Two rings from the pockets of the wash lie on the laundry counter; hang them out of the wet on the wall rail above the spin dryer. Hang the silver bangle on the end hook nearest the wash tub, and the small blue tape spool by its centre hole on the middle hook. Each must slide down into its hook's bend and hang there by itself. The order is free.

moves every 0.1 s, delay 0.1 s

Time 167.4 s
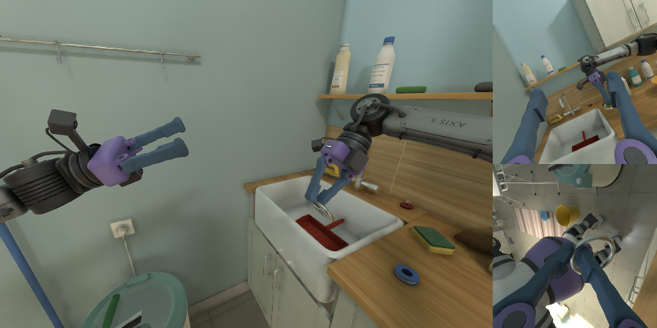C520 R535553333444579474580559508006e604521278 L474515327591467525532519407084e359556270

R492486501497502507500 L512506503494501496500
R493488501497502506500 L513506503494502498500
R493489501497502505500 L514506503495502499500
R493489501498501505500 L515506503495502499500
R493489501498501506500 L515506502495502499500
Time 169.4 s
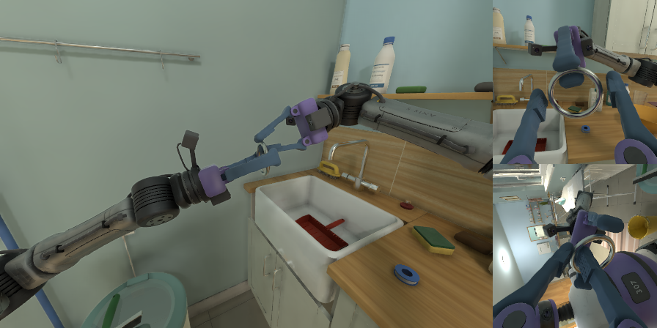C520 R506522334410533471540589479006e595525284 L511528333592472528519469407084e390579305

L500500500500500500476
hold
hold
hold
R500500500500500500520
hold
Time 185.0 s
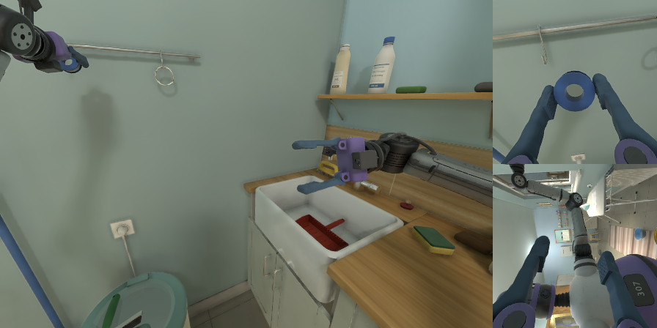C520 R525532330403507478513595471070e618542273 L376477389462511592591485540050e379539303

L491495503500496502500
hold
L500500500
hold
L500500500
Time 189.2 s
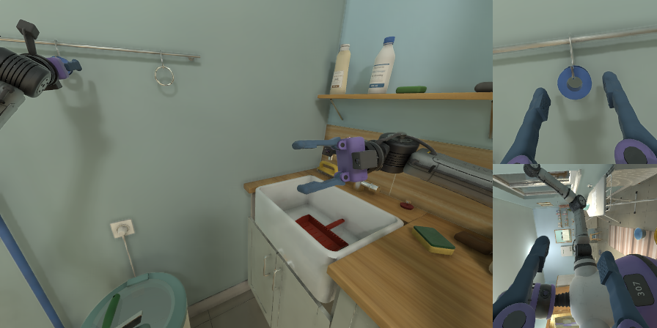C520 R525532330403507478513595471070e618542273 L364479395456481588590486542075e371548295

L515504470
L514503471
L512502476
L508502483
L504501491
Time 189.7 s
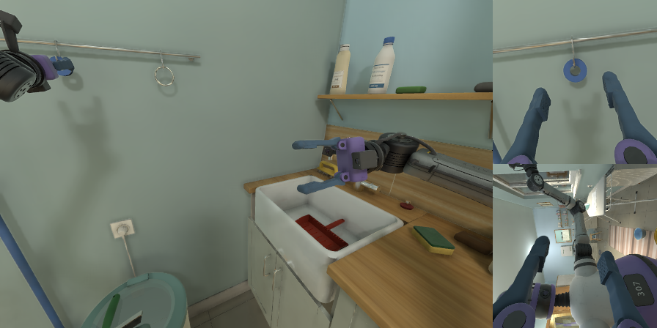C520 R525532330403507478513595471070e618542273 L371481381456481588590486542075e365548285

hold
hold
hold
hold
hold
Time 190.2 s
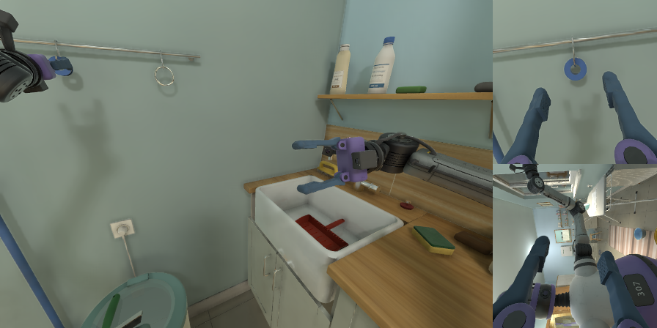C520 R525532330403507478513595471070e618542273 L371481380456482588590486542075e365548284

hold
hold
hold
hold
hold
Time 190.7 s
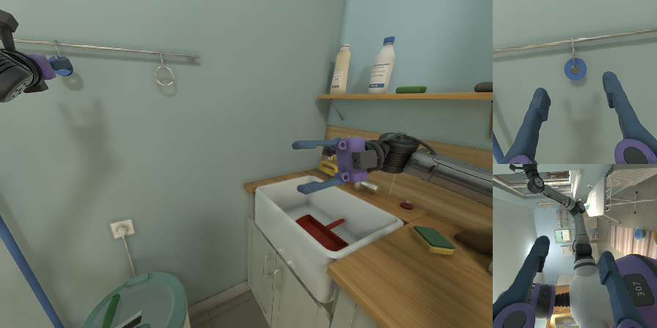C520 R525532330403507478513595471070e618542273 L371481380456482588590486542075e365548284

done
